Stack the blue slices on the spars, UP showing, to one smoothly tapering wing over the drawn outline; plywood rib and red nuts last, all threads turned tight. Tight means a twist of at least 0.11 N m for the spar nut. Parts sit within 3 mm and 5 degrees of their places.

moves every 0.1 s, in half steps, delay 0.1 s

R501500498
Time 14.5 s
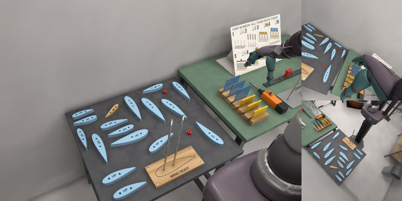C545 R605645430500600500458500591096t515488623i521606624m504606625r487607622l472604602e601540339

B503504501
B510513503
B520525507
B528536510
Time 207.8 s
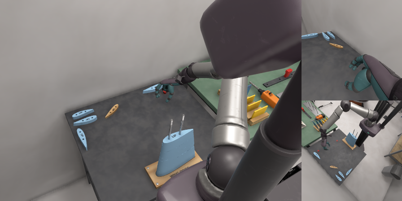C545 R527740492474594476432500574043t515518625i524576625m506576625r490540566l479539560e577637419

R519556589503556499500
R516548579503540499500
R511538563
R507526542503510499500
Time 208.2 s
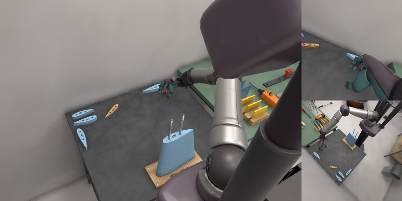C545 R530749506469594484454500589043t515518625i524576625m506576625r490540566l479539560e571648421

hold
hold
R500500500500502500500
R499498497
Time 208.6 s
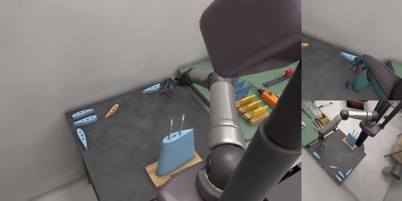C545 R530751509469594485455500590043t515518625i524576625m506576625r490540566l479539560e570653422

hold
R499498497
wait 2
B504499500
B516495500
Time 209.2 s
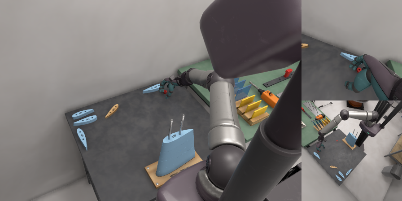C545 R530751509469594485456500590043t515518625i524576625m506576625r490540566l479539560e569653422

B530489501
B542485501
B545484501
B539487501
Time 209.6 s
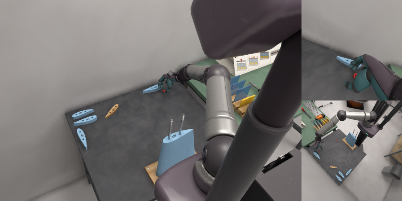C545 R527751523469594485456500590043t515518625i524576625m506576625r490540566l479539560e566653438

B525491501
hold
hold
hold
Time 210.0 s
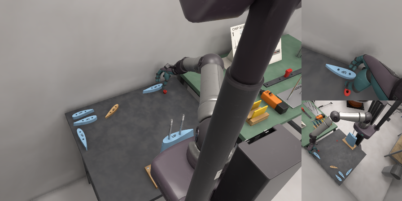C545 R526750532469594484456500590043t515518625i524576625m506576625r490540566l479539560e566652445

hold
hold
hold
hold
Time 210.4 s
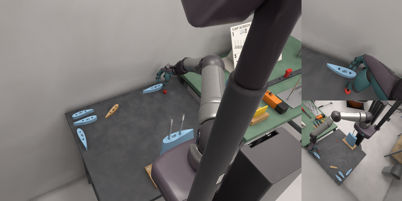C545 R526751532469594484456500590043t515518625i524576625m506576625r490540566l479539560e565653445

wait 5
R499498497
R497498497
hold
hold
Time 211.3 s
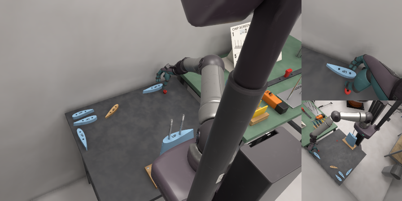C545 R525751532469594484456500590043t515518625i524576625m506576625r490540566l479539560e565653445

hold
R499512485
R496526475
R496532475
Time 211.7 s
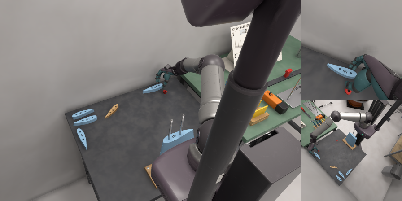C545 R525753530469594484456500590043t515518625i524576625m506576625r490540566l479539560e566653445

R497526484
R501514492
R502506494
R505502491
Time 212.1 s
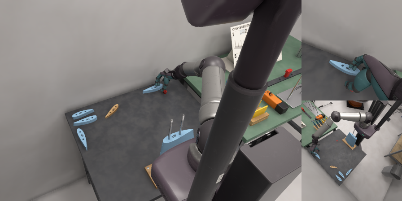C545 R525756529469594485456500590043t515518625i524576625m506576625r490540566l479539560e567654444

R504500487
R505500485
R505498485
R504496489
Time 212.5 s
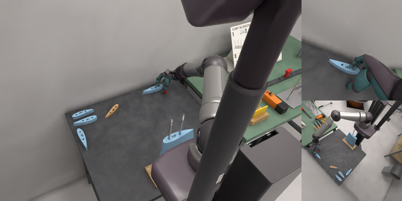C545 R526756527469594485456500590043t515518625i524576625m506576625r490540566l479539560e569653444

R502490494m500501501
R499484510
R497480527
R495486539m500499500
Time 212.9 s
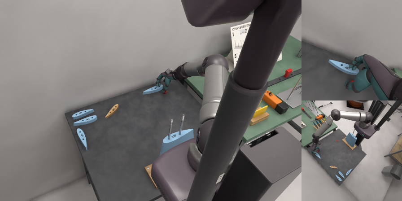C545 R526754528469594485456500590044t515518625i524576625m506577626r490540566l479539560e568652444

R497494539m500499499
R497500527
hold
hold
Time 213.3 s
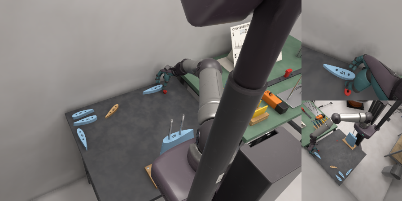C545 R525754534469594484456501590043t515518625i524576625m506576625r490540566l479539560e564658445

hold
hold
R501498498
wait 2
R496518501t501503500i500499500m500499500
R493536502503502499500t501511498i500495499m500496499r500500498l500501498
R493540502t500505499i500498500m500498500r500500499l500500499
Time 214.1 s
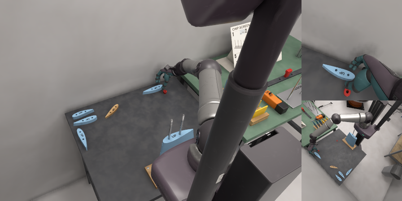C545 R525755534469594485456500590041t515519625i524575625m506575625r490540566l479539560e563661444

R496524501t501511498i499494499m500494499r500500498l500501498
R498510499t500496501i500500501m500500501r500500501l500500501
R499502497500500500500
Rt499493501
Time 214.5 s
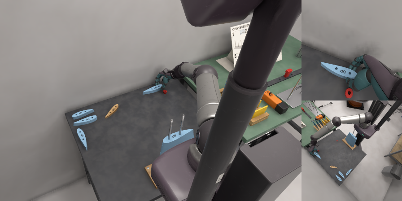C545 R524760535470594486456500590031t516526624i523571625m506571625r490540565l479539559e561665444

R501498498i500501500r500500501
hold
hold
Rt500512500i500487500m500488500
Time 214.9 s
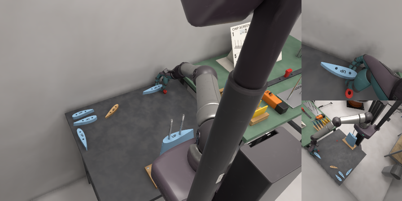C545 R524760535470594485456500590037t515521624i524573626m506573625r490540566l479539560e561665444

hold
Rt500512500i500491500m500488500
Rt501504499i499496499m500498499
Rt501513496i499493497m499495497r500500498l500500498
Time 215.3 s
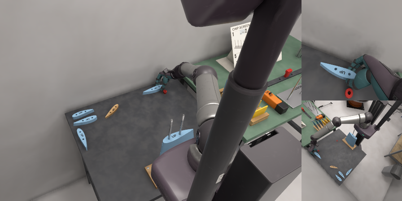C545 R524760535470594485456500590024t515526625i524565626m507565626r490540566l479539560e561665444

Rt502522493i498489496m499491495r500500497
R499486497t502525492i498488496m499490495l501500497
R499462497t502525492i498487496m500489496r500500497
R501446485r500500497l501501497
